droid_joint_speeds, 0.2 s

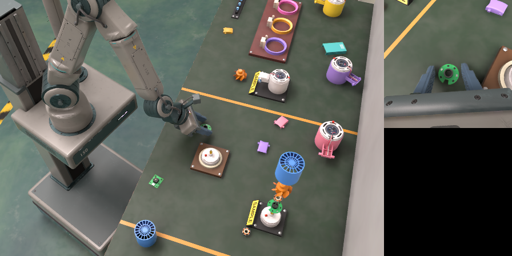R joints -46 21 -33 135 -74 -36 -133, 483 219 20, 40 55 -74, 81 -59 0, 49. Torso joints 478. Base. Camera 925 -451 1140, -34 46 -82, 80 60 0

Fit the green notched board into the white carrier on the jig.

[0.00, 0.00, 0.00, 0.00, 0.01, 0.00, -0.01, 0.89, 0.000, 0.000, 0.000, 0.00]
